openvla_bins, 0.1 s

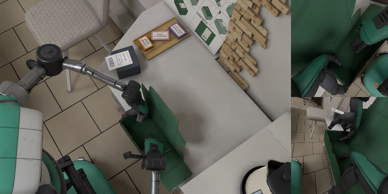R -1 235 1321, -19 48 86, 15 -85 51, 96, tips 15 -12 123, 24 105 124, 7 106 125, -10 41 66, -21 39 60. L -60 90 1343, -50 51 70, -81 0 -58, 67, tips 15 -7 124, 24 -87 125, 7 -91 126, -10 -40 66, -21 -39 60. Base. Camera 2041, -5 -42 -90

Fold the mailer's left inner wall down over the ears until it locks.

128 128 128 128 128 128 255 128 128 128 128 128 128 128 128 128 128 128 128 128 128 128 126 126 129 129 138 151 176 128 128 128 128 128 128 128 128 128 128 128 128 128 128 128 128 128 128
